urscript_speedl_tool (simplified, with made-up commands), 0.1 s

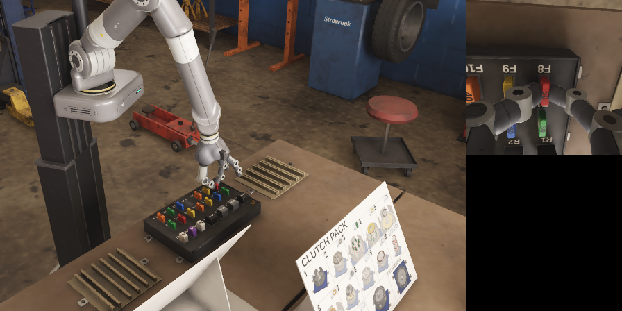R -48 915 1342, 8 99 7, 66 -11 75, 1, tips 0 -13 174, 30 95 176, 0 12 177, -30 95 176. Base. Camera 983, 1 52 86, 100 -2 0

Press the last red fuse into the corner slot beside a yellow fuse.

speedl(in_tool([0.002, 0.000, -0.019, 0.00, 0.00, 0.00]), a=5)
rq_move(255)
set_thumb([0.000, -0.026, 0.022])
set_index([0.000, 0.000, 0.000])
set_middle([0.000, 0.040, 0.039])
set_ring([0.000, 0.000, 0.000])
set_base([0.000, 0.000, 0.00])
